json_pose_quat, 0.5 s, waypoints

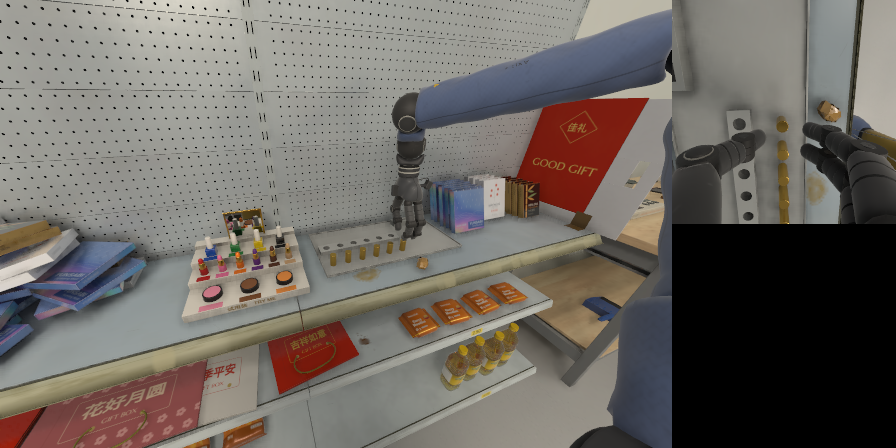R 682 -444 87, -7 -2 -100, -100 7 7, 46, tips 0 -35 176, 15 33 178, -15 33 178. Base. Head -18 28. Camera 142 -35 451, 84 -27 -47, -31 -95 0
{"arm": {"position": [0.682, -0.444, 0.087], "rotation": [0.033, 0.681, -0.731, -0.015], "gripper": 0.046, "thumb": [0.000, -0.035, 0.176], "index": [0.015, 0.033, 0.178], "middle": [-0.015, 0.033, 0.178]}, "base": [0.000, 0.000, 0.000], "head": [-0.316, 0.487]}

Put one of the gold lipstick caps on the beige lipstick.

{"arm": {"position": [0.685, -0.442, 0.047], "gripper": 0.011, "thumb": [0.000, -0.018, 0.176], "index": [0.015, 0.016, 0.178], "middle": [-0.015, 0.017, 0.178]}}
